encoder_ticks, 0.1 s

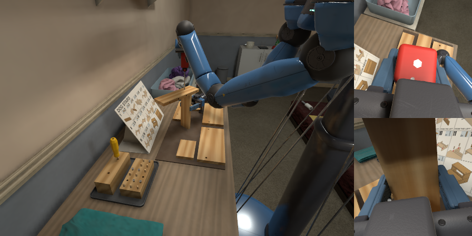R joints 34 15 65 89 -97 -101, 538 -254 159, 44 90 0, 90 -44 0, 72. L joints -36 49 90 28 -94 -23, 559 -265 463, 22 -75 -63, -96 -30 1, 46. Torso joints 712. Base. Camera 254 707 681, 29 -80 -52, -94 -34 0
2429,2214,2783,3055,945,899,72,1636,2606,3073,2368,981,1792,46,712,0,0,2048

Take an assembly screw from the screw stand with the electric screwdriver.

2430,2218,2774,3055,940,899,62,1635,2601,3061,2367,987,1779,36,712,0,0,2048
